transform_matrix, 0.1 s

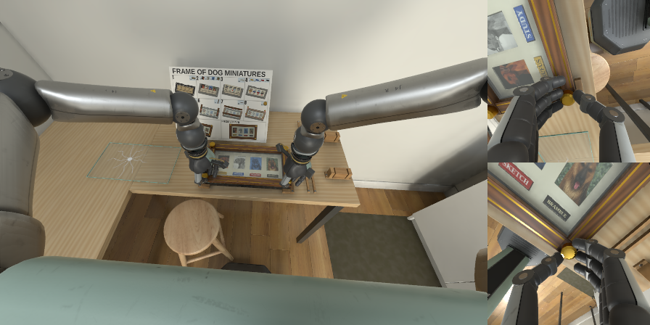R 472 -142 54, 1 0 -100, 70 -71 1, 17, tips 0 -17 144, 23 15 145, 0 17 147, -23 14 145. L 474 167 56, 3 -1 -100, -95 31 -4, 15, tips 0 16 144, 23 -14 146, 0 -17 147, -23 -15 146. Base. Head 4 54. Camera 128 5 646, 58 4 -82, 7 -100 0
right matrix: 0.712 0.702 0.009 0.472 0.703 -0.712 -0.004 -0.142 0.004 0.009 -1.000 0.054; gripper: 0.017; thumb: 0.000 -0.017 0.144; index: 0.023 0.015 0.145; middle: 0.000 0.017 0.147; ring: -0.023 0.014 0.145
left matrix: -0.314 -0.949 0.033 0.474 -0.950 0.313 -0.015 0.167 0.004 -0.036 -0.999 0.056; gripper: 0.015; thumb: 0.000 0.016 0.144; index: 0.023 -0.014 0.146; middle: 0.000 -0.017 0.147; ring: -0.023 -0.015 0.146
base: 0.000 0.000 0.000
head: 0.070 0.951

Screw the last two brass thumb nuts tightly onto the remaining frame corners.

right matrix: 0.956 0.293 -0.006 0.472 0.293 -0.956 -0.011 -0.139 -0.009 0.009 -1.000 0.055; gripper: 0.001; thumb: 0.000 -0.009 0.142; index: 0.023 0.013 0.145; middle: 0.000 0.011 0.145; ring: -0.023 0.013 0.145
left matrix: -0.715 -0.699 0.021 0.471 -0.699 0.715 -0.028 0.170 0.005 -0.035 -0.999 0.056; gripper: 0.000; thumb: 0.000 0.007 0.141; index: 0.023 -0.011 0.145; middle: 0.000 -0.009 0.145; ring: -0.023 -0.010 0.145
head: 0.068 0.950
